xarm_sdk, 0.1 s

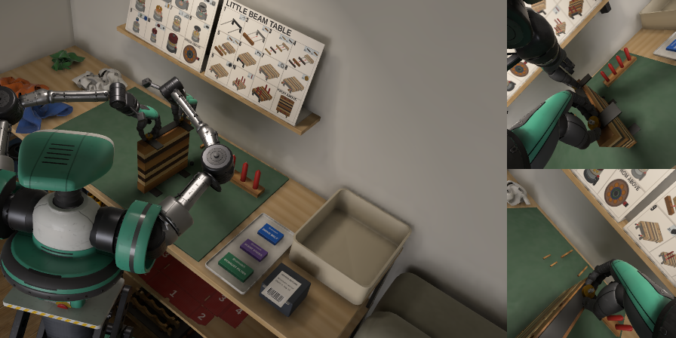R 650 -130 1083, 0 0 -100, 98 -19 0, 20, tips 14 30 124, 24 66 125, 6 65 125, -9 40 61, -21 40 55. L 518 -59 1083, 0 1 -100, -81 59 1, 20, tips 16 -30 124, 24 -65 125, 6 -65 125, -10 -40 61, -21 -40 54. Base. Camera -799 -521 2232, 74 5 -67, 19 -97 14
right.set_servo_cartesian([650.1, -130.2, 1082.7, -179.8, 0.0, 79.3])
right.set_gripper_position(178)
right.move_thumb(14.2, 30.2, 124.2)
right.move_index(24.1, 65.5, 124.8)
right.move_middle(6.3, 65.2, 125.2)
right.move_ring(-9.5, 40.1, 61.0)
right.move_little(-20.8, 39.8, 54.9)
left.set_servo_cartesian([518.2, -58.6, 1083.3, 179.6, 0.1, -126.1])
left.set_gripper_position(178)
left.move_thumb(15.9, -29.9, 124.2)
left.move_index(24.0, -64.5, 125.4)
left.move_middle(6.1, -65.5, 124.6)
left.move_ring(-9.9, -39.8, 60.9)
left.move_little(-20.8, -39.8, 54.5)
base.move(0.0, 0.0, 0.0)

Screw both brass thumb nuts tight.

right.set_servo_cartesian([651.1, -130.9, 1082.3, -179.8, 0.0, 50.3])
right.set_gripper_position(49)
right.move_thumb(16.5, 43.7, 120.6)
right.move_index(23.0, 59.7, 123.1)
right.move_middle(6.3, 58.3, 123.2)
right.move_ring(-9.5, 40.1, 58.7)
right.move_little(-20.7, 39.8, 53.3)
left.set_servo_cartesian([518.5, -58.6, 1082.9, 179.6, 0.1, -155.1])
left.set_gripper_position(46)
left.move_thumb(15.6, -43.0, 120.1)
left.move_index(22.8, -57.3, 123.4)
left.move_middle(6.4, -60.1, 123.0)
left.move_ring(-9.9, -40.8, 57.9)
left.move_little(-20.8, -39.8, 52.5)
